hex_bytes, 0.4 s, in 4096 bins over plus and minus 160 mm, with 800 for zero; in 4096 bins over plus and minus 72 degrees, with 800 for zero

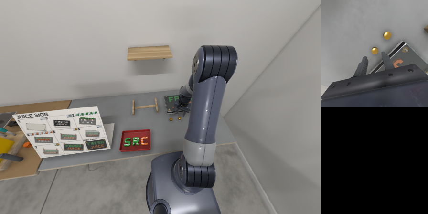R 153 672 459, 0 100 0, -89 0 46, 42. Base. Head -8 52. Camera 749, 0 79 61, 100 0 0

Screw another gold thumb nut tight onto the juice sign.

8028068677FB7FC4259E5800800800800800
